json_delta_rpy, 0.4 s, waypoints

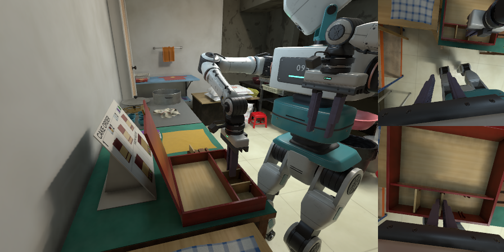R 427 -28 823, 0 0 -100, -26 -97 0, 11. L 270 160 1028, 0 0 -100, 0 -100 0, 40. Base. Camera 844 429 1260, -43 -82 -38, -88 48 -2

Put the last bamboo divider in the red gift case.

{"right": {"position": {"x": 0.0, "y": 0.0, "z": 13.0}, "rotation": {"roll": 0.0, "pitch": -0.1, "yaw": 0.0}, "grip": 0.19}, "left": {"position": {"x": 0.2, "y": 0.0, "z": 0.0}}}
